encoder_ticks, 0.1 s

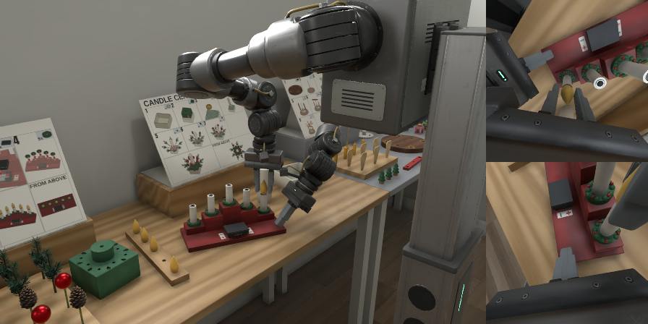R joints 53 12 -125 103 2 -48 74, 326 54 812, 29 54 -79, 88 -48 0, 0. L joints 76 4 -111 100 -70 -18 122, 398 42 899, 1 0 -100, 90 44 1, 29. Torso joints 881. Base. Camera -339 942 1432, 63 -69 -36, -74 -67 -2
2647,2188,625,3217,2075,1501,2887,0,2916,2093,780,3186,1248,1848,3432,29,881,0,0,2048

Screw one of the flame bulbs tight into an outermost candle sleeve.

2645,2186,626,3210,2068,1505,2891,0,2923,2089,771,3187,1256,1854,3663,0,880,0,0,2048
